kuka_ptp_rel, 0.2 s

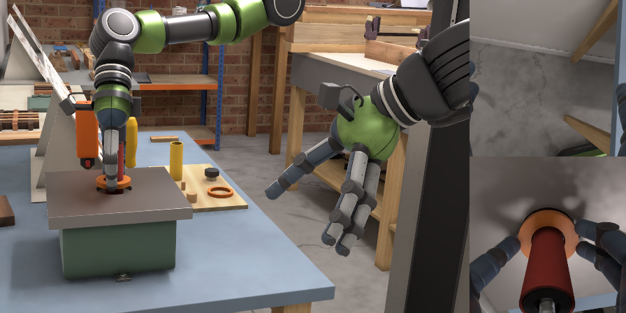R joints 3 28 56 38 -69 107, 668 -187 144, 1 1 -100, -50 -87 -1, 51, tips 0 -35 145, 12 33 146, -12 34 147. L joints 16 14 84 53 -91 48, 647 243 221, 59 -17 -79, -27 -96 1, 126, tips 0 75 145, 12 -74 147, -12 -74 147. Torso joints 806. Base. Camera 1111 682 466, -60 -75 -28, -78 62 5

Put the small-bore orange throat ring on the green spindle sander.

R: PTP_REL {A1 0.03, A2 0.26, A3 -0.99, A4 0.21, A5 0.56, A6 -0.53}
R: GRIP(36.7)
